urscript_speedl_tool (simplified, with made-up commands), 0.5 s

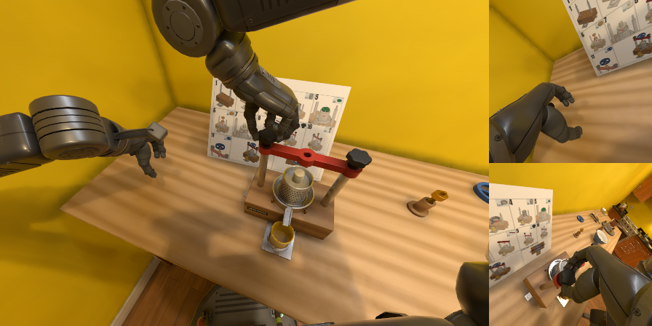R 50 228 276, 1 100 1, 100 -1 6, 29, tips 14 24 124, 24 68 125, 7 68 126, -10 43 56, -22 42 51. L -232 346 297, 0 100 0, 8 0 -100, 52, tips 15 -13 125, 24 -80 126, 7 -80 125, -10 -40 66, -22 -40 60. Base. Head -5 45. Camera 489, 1 76 65, 100 -1 0

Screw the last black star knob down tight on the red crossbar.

right: speedl(in_tool([0.001, -0.001, 0.002, 0.01, 0.00, -0.11]), a=5)
right: rq_move(165)
right: set_thumb([-0.013, -0.054, 0.014])
right: set_index([0.003, 0.028, 0.005])
right: set_middle([0.001, 0.030, 0.009])
right: set_ring([0.000, -0.003, 0.000])
right: set_little([0.000, 0.000, 0.000])
left: speedl(in_tool([0.000, 0.000, 0.000, 0.00, 0.00, 0.00]), a=5)
left: rq_move(118)
left: set_thumb([0.000, 0.000, 0.000])
left: set_index([0.000, 0.000, 0.000])
left: set_middle([0.000, 0.000, 0.000])
left: set_ring([0.000, 0.000, 0.000])
left: set_little([0.000, 0.000, 0.000])
set_base([0.000, 0.000, 0.000])
set_head([0.00, 0.00])
